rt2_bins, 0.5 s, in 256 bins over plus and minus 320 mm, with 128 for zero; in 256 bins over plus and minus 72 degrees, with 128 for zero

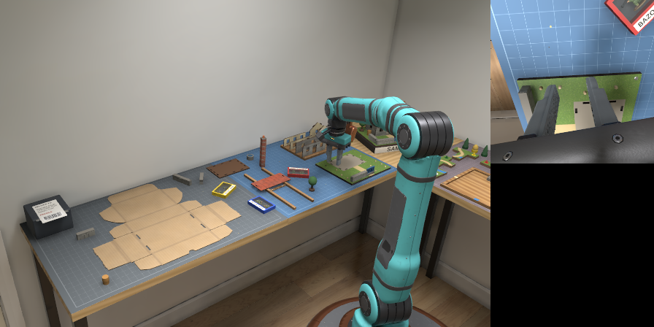R 538 -230 79, 0 -6 -100, 99 17 -1, 34. Base. Camera -554 1078 942, 69 -55 -47, -61 -79 3

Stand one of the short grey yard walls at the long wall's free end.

0 156 176 128 122 127 152 177 128 128 128
